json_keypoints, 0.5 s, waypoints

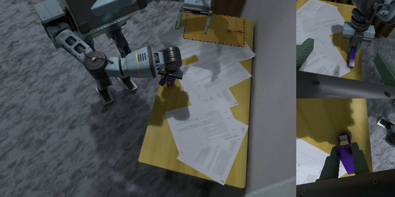R 564 101 38, -13 13 -98, -74 -67 1, 22. L 502 239 240, 60 -63 -50, -75 -65 -7, 110. Camera 1049 -322 986, -41 25 -87, 53 85 0
{"right": {"points": [579.6, 86.1, 155.6, 579.5, 115.6, 37.4, 548.0, 87.1, 37.9]}, "left": {"points": [430.3, 314.6, 300.0, 452.8, 196.5, 235.5, 550.8, 281.3, 245.2]}}

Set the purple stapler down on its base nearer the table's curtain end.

{"right": {"points": [579.6, 86.0, 153.3, 584.9, 120.6, 35.0, 542.3, 82.0, 35.8]}, "left": {"points": [430.2, 314.4, 300.2, 452.7, 196.3, 235.6, 550.7, 281.1, 245.4]}}
